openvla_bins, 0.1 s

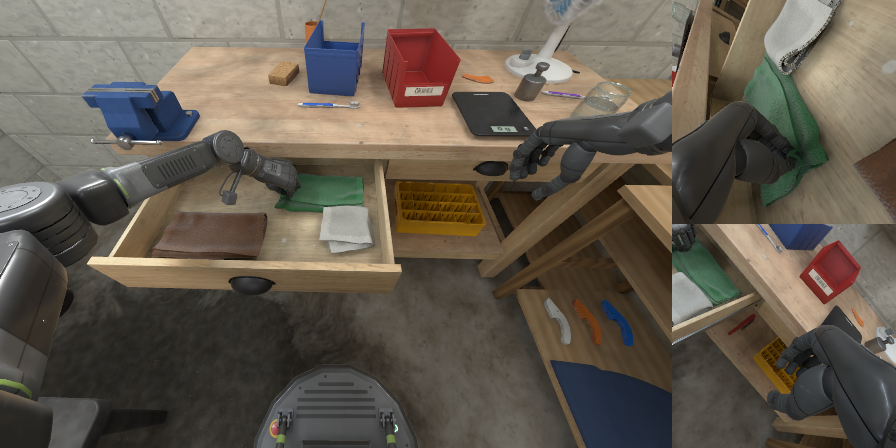R 317 -69 406, -1 59 81, -29 -78 56, 30, tips 15 24 125, 21 69 126, 4 69 126, -13 70 122, -27 72 109. L -140 -89 711, 0 28 96, -100 -2 1, 0, tips 13 -38 125, 18 -54 126, 3 -52 126, -13 -47 122, -28 -49 110. Base. Head 0 46. Camera 1270, 0 -59 -81

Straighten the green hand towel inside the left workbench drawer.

128 128 128 128 128 128 79 128 128 128 128 128 128 128 128 128 128 128 128 128 128 128 128 128 128 128 128 128 0 128 128 128 128 128 128 128 128 128 128 128 128 128 128 128 128 128 128 128 128
